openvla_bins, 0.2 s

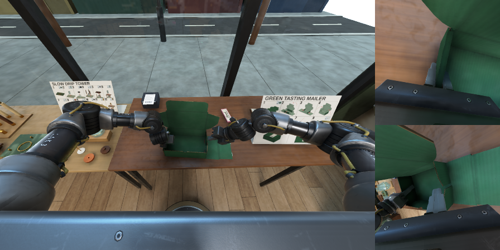R 126 74 690, -51 26 82, 84 37 40, 0. L -125 102 776, 3 25 97, 100 5 -4, 9. Base. Head 0 52. Camera 697, 0 -62 -79

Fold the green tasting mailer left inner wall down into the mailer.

163 130 132 131 121 138 1 128 128 128 128 128 128 0 128 128 128 128 128
